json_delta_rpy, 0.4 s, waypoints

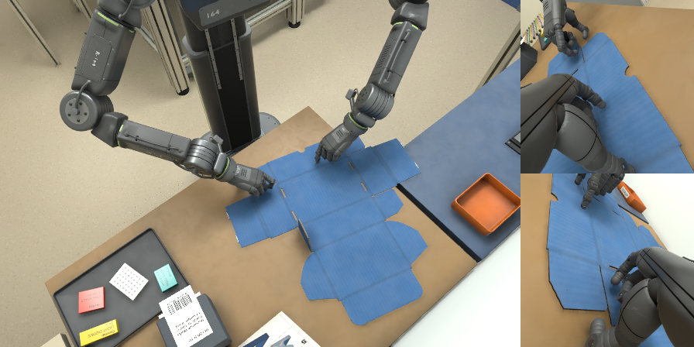R 453 -131 5, 10 13 -99, 59 79 16, 29, tips 13 11 90, 13 68 91, 5 37 63, -8 34 56, -18 32 50. L 459 92 13, 1 0 -100, -2 100 0, 50, tips 10 3 104, 11 -82 105, 5 -37 63, -9 -34 56, -18 -33 50. Base. Camera 893 -281 938, -45 17 -88, 45 89 -6

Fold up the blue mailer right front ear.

{"right": {"position": {"x": 2.4, "y": 4.5, "z": -4.7}, "rotation": {"roll": -1.1, "pitch": 0.7, "yaw": 0.0}, "grip": 0.36, "thumb": {"thumb_x": -0.1, "thumb_y": -0.2, "thumb_z": -0.2}, "index": {"index_x": 0.3, "index_y": 0.0, "index_z": 0.1}, "middle": {"middle_x": 0.0, "middle_y": 0.0, "middle_z": 0.1}, "ring": {"ring_x": 0.0, "ring_y": 0.0, "ring_z": 0.1}, "little": {"little_x": 0.2, "little_y": -0.1, "little_z": 0.0}}, "left": {"position": {"x": -2.2, "y": 1.6, "z": -13.7}, "rotation": {"roll": 0.0, "pitch": 0.5, "yaw": -0.1}, "grip": 0.61, "thumb": {"thumb_x": 6.3, "thumb_y": -0.9, "thumb_z": 0.7}, "index": {"index_x": 3.2, "index_y": 0.3, "index_z": 0.3}, "middle": {"middle_x": 0.0, "middle_y": 0.0, "middle_z": 0.1}, "little": {"little_x": 0.2, "little_y": 0.1, "little_z": 0.0}}}
